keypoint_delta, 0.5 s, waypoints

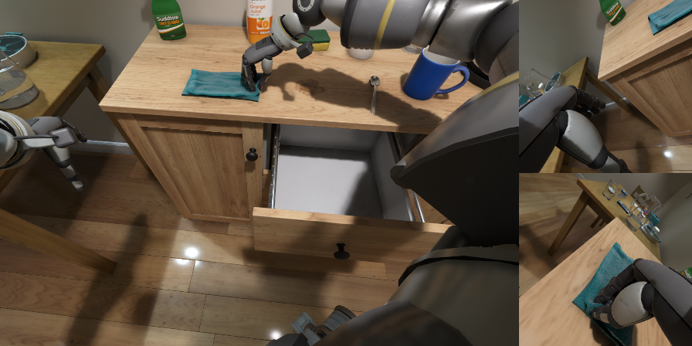R -8 359 492, -4 100 0, -100 -4 7, 1, tips 12 32 105, 18 45 106, 3 46 106, -12 44 103, -25 46 93. L -301 314 234, -1 100 4, 37 4 -93, 81, tips 13 10 103, 18 -89 104, 3 -89 105, -11 -90 102, -24 -88 86. Camera 1184, 0 83 55, 100 0 0

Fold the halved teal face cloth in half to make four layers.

R507490500533500498467498502t501485499i500518499m500517500r500518500l501519499 L500500500
